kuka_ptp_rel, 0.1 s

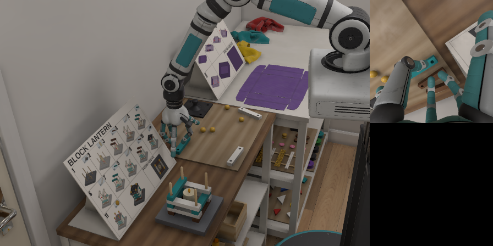R joints 3 64 88 0 29 8, 624 -26 66, 0 0 -100, 98 -19 0, 31, tips 0 -24 146, 112 -36 130, 14 19 147, -14 19 147, -113 -37 129. Torso joints 865. Base. Camera 230 1394 1074, 21 -82 -54, -98 -21 -5

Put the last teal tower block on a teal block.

PTP_REL {A1 -0.03, A2 0.76, A3 -0.61, A4 -0.01, A5 -0.14, A6 0.04}
GRIP(31.6)
